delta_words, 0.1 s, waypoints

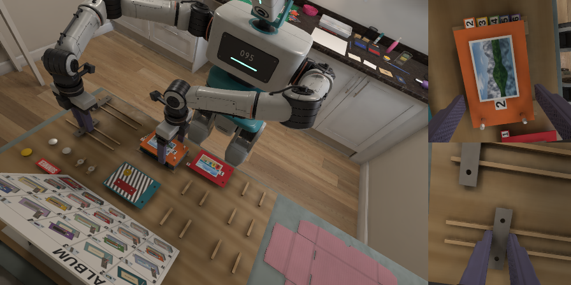R -321 654 491, -1 100 0, 88 1 -48, 23. L -9 632 422, 0 100 0, 48 0 88, 105. Camera 684, 18 78 59, 97 -23 0

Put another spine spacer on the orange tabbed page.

R right 1 up 11 tipaway 0 close 23 L right 1 up 13 tipaway 0 close 1
